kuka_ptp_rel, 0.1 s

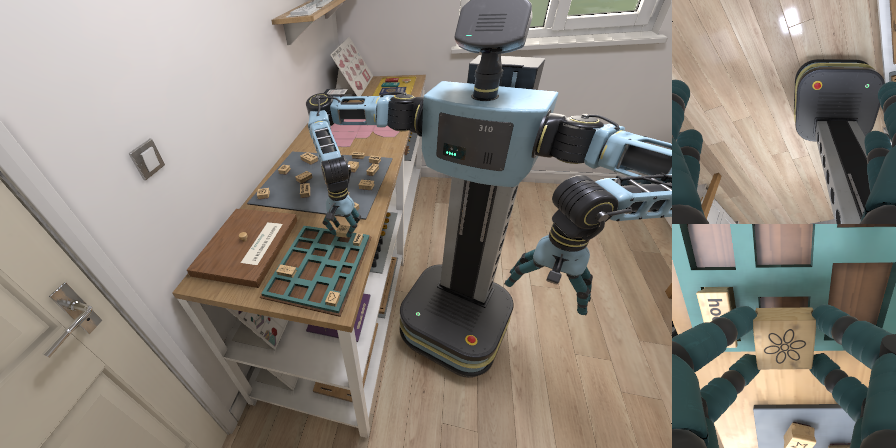R joints 99 77 -111 127 -96 79 -57, 375 -288 57, 0 0 -100, 29 -96 0, 33, tips 18 -24 131, 19 25 131, -19 25 131, -19 -24 131. L joints 100 68 -89 113 97 -98 135, 431 286 181, 0 0 -100, 0 -100 0, 112, tips 19 66 131, 19 -66 131, -19 -66 131, -19 66 131. Torso joints 664. Base. Camera 1006 268 777, -57 -52 -64, -60 79 -12

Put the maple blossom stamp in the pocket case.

R: PTP_REL {A1 -0.25, A2 -0.03, A3 -0.19, A4 -0.04, A5 -0.30, A6 -0.32, A7 0.04}
R: GRIP(17.7)
